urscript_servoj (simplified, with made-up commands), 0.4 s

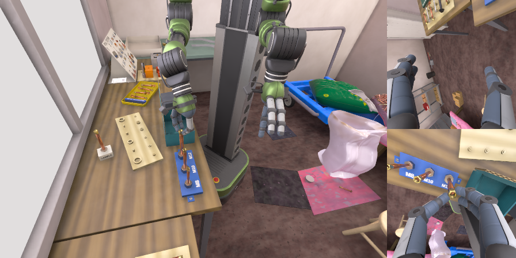R joints -39 14 72 24 -58 133, 459 125 163, 2 -9 -100, -21 -97 8, 12, tips 0 -12 145, 12 15 146, -12 20 147. L joints 29 -23 122 0 -94 1, 380 389 258, 62 35 -71, -61 -35 -71, 126, tips 0 75 145, 12 -74 147, -12 -74 147. Torso joints 829. Base. Camera 817 478 601, -58 -49 -65, -65 76 1
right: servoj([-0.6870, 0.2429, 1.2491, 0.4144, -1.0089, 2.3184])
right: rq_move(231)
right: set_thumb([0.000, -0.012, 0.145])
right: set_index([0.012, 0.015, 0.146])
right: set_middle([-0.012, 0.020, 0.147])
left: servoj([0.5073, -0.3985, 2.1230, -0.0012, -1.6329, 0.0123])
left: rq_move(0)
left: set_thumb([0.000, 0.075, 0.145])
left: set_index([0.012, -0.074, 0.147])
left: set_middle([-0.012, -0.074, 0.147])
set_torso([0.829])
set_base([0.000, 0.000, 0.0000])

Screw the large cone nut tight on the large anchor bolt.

right: servoj([-0.7014, 0.2342, 1.2605, 0.3486, -0.9546, 2.4606])
right: rq_move(255)
right: set_thumb([0.000, -0.007, 0.144])
right: set_index([0.012, 0.009, 0.145])
